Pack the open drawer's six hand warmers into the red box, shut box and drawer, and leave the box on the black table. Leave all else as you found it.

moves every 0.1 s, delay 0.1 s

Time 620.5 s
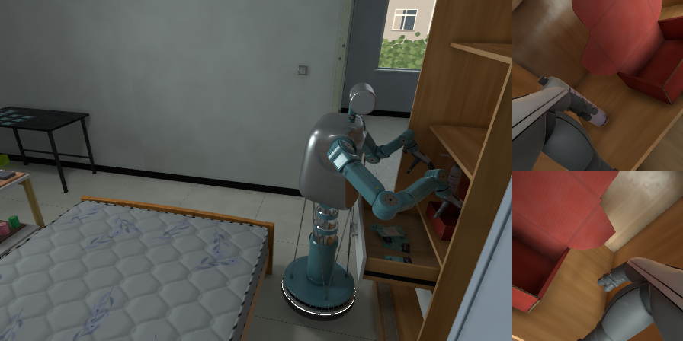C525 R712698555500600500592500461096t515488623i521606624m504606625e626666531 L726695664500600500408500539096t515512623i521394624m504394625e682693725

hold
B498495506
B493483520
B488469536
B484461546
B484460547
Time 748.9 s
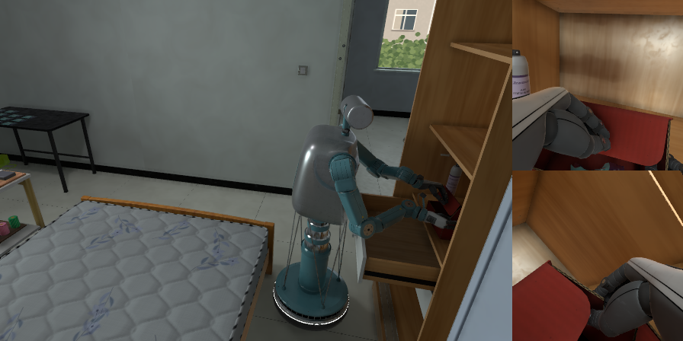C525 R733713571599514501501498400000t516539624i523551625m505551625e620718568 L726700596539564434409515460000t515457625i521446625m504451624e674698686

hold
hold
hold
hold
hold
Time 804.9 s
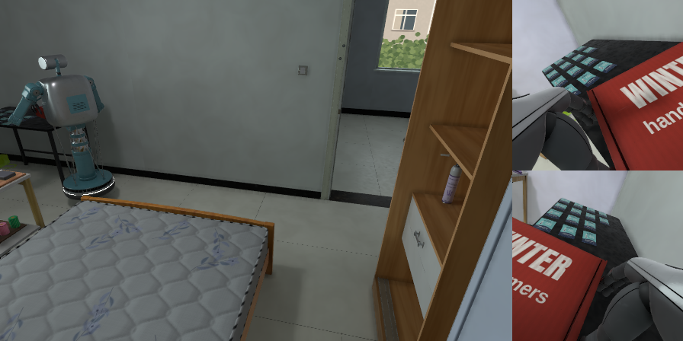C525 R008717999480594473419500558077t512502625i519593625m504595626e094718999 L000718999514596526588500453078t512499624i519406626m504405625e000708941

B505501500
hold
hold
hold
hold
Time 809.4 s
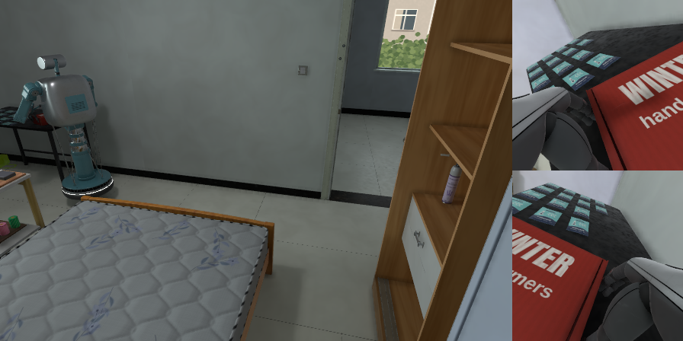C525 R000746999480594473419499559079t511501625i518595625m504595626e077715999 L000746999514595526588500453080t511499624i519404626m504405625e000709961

hold
hold
hold
hold
hold
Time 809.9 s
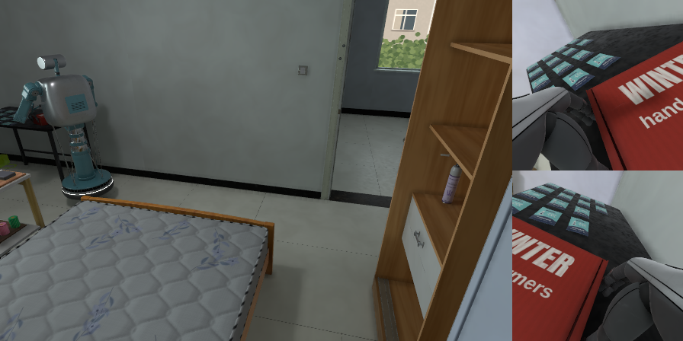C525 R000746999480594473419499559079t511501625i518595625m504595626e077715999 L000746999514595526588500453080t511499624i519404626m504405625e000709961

hold
hold
hold
hold
hold
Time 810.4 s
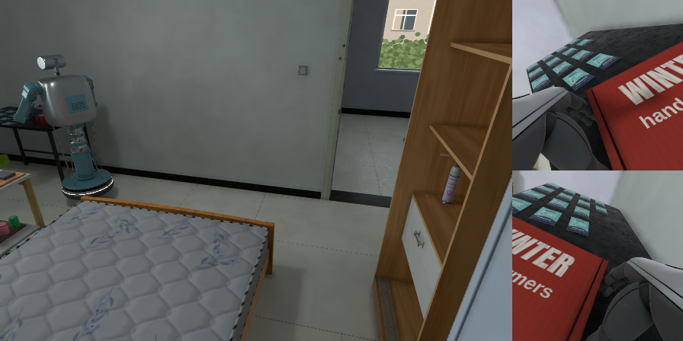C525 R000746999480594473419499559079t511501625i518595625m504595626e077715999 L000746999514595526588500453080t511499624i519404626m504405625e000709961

hold
hold
hold
hold
hold
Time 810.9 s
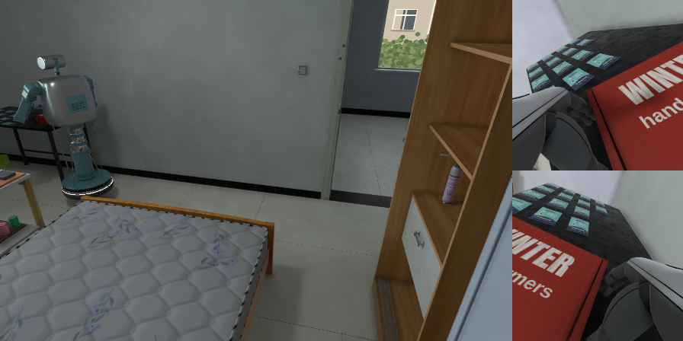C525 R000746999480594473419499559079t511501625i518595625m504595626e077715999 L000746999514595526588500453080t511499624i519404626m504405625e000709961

hold
hold
hold
hold
hold
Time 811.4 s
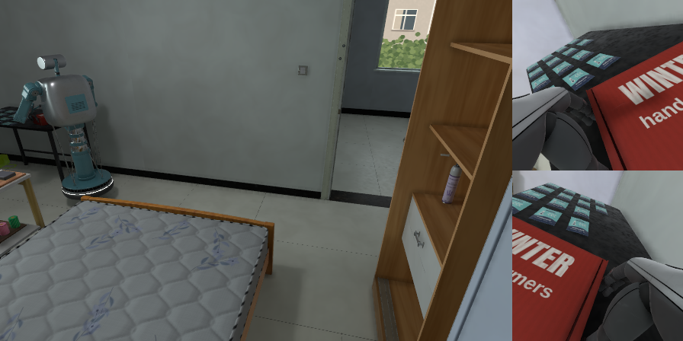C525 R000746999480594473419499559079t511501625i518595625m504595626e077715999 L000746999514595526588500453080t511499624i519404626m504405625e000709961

hold
R499504497 L502503502
R501503499 L501503499
R504502503 L498502495
R506501507 L496501491
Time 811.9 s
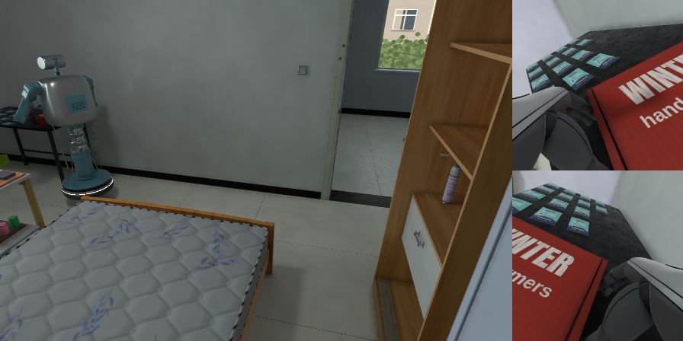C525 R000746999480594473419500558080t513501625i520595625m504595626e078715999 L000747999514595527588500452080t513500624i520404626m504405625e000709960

R508497510t502498500 L495497488
R510491509t501498499i500501500 L496491487t500502500
R512483506 L500483487
R514475501t500499500m500501500 L504475487
R516470498 L508470486
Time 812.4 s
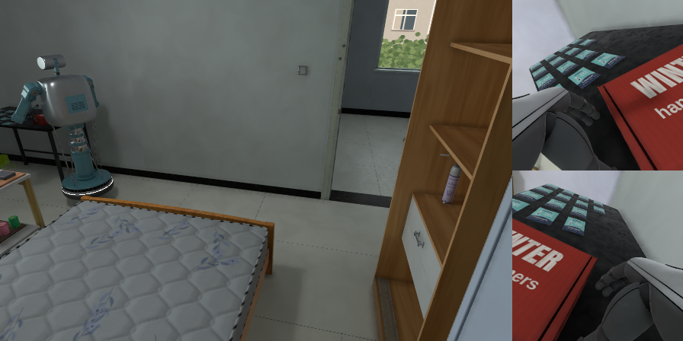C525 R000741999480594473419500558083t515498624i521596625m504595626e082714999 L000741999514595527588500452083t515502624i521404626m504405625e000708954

R518469496 L511469486
R522473493 L516472483
R527477488 L523477481
R530481485 L527481479e501498482
R530484484 L527484480
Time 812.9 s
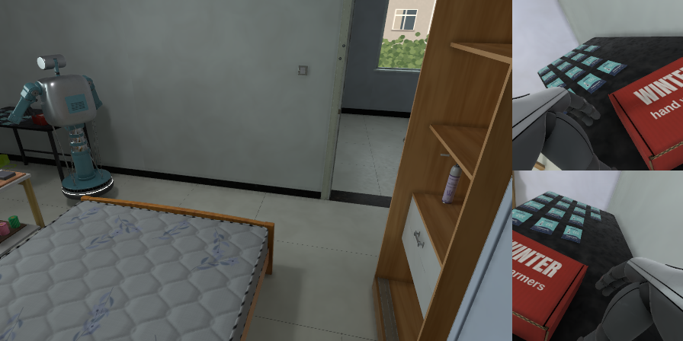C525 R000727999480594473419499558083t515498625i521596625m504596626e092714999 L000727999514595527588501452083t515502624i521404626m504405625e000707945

R524489488 L521489484
R516493492 L514493489
R507497496 L507497495
hold
R500500500
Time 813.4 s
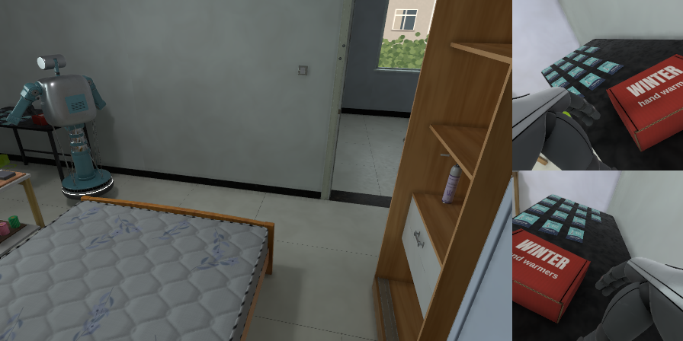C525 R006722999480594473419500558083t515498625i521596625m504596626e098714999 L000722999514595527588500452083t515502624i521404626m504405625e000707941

hold
hold
L500500500
hold
hold
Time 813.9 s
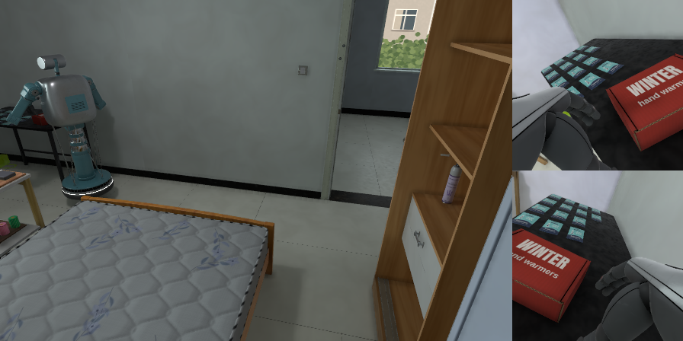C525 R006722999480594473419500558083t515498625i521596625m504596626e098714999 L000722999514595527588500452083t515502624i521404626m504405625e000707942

hold
hold
hold
hold
hold
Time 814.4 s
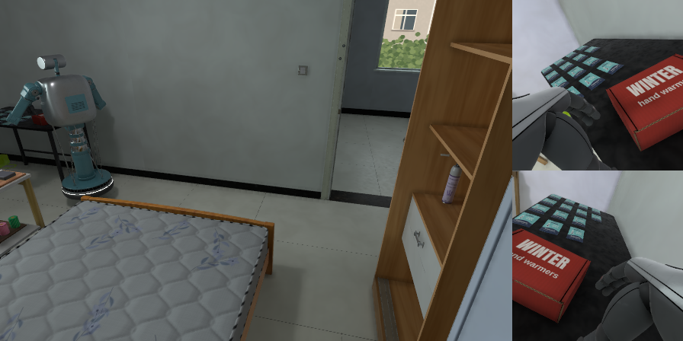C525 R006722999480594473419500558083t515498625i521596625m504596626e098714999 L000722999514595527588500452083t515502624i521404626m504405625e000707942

hold
hold
hold
hold
hold
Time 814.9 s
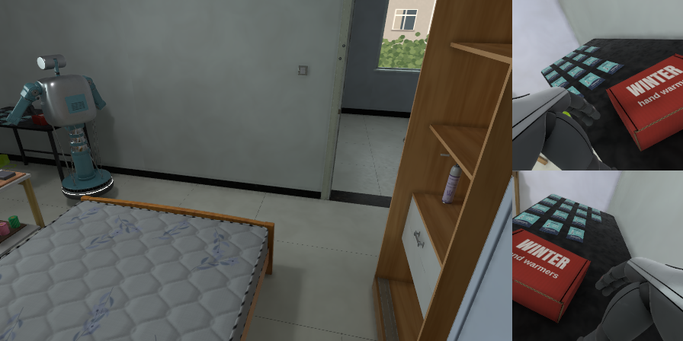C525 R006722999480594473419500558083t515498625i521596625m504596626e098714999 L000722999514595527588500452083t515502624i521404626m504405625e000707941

done
